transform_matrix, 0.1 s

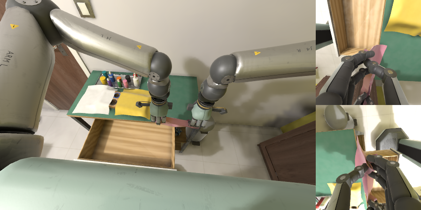R 395 -148 969, -1 0 -100, -100 1 1, 1, tips 0 -8 144, 23 5 145, 0 10 147, -23 5 145. L 396 23 970, -1 -1 -100, 100 -2 0, 0, tips 0 -2 140, 23 5 141, 0 -16 149, -23 6 141. Base. Head 5 56. Camera 126 6 1490, 55 5 -83, 9 -100 0
right matrix: -0.008 -1.000 -0.010 0.395 -1.000 0.008 0.001 -0.148 -0.001 0.010 -1.000 0.969; gripper: 0.001; thumb: 0.000 -0.008 0.144; index: 0.023 0.005 0.145; middle: 0.000 0.010 0.147; ring: -0.023 0.005 0.145
left matrix: 0.025 1.000 -0.005 0.396 1.000 -0.025 -0.014 0.023 -0.014 -0.005 -1.000 0.970; gripper: 0.000; thumb: 0.000 -0.002 0.140; index: 0.023 0.005 0.141; middle: 0.000 -0.016 0.149; ring: -0.023 0.006 0.141
base: 0.000 0.000 0.000
head: 0.088 0.977

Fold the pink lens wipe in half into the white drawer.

right matrix: -0.008 -1.000 -0.012 0.379 -1.000 0.008 0.003 -0.148 -0.002 0.012 -1.000 0.972; gripper: 0.000; thumb: 0.000 -0.003 0.142; index: 0.023 0.004 0.145; middle: 0.000 0.005 0.145; ring: -0.023 0.004 0.145
left matrix: 0.025 1.000 -0.008 0.379 1.000 -0.025 -0.013 0.024 -0.013 -0.007 -1.000 0.972; thumb: 0.000 -0.016 0.132; middle: 0.000 0.007 0.140; ring: -0.023 0.007 0.141
